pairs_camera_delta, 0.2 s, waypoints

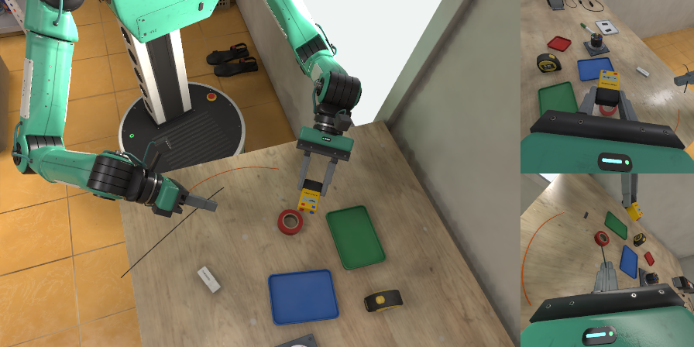R -107 68 776, 82 30 48, 44 19 -88, 0. L 112 30 778, -25 96 12, -96 -26 8, 39. Camera 854, 7 -47 -88

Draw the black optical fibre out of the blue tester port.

R: position x=+8 y=-3 z=+36 rotation rx=+11.2 ry=-10.2 rz=+5.4 | L: position x=+68 y=+25 z=+26 rotation rx=-0.9 ry=-6.2 rz=-10.0 grip=-10
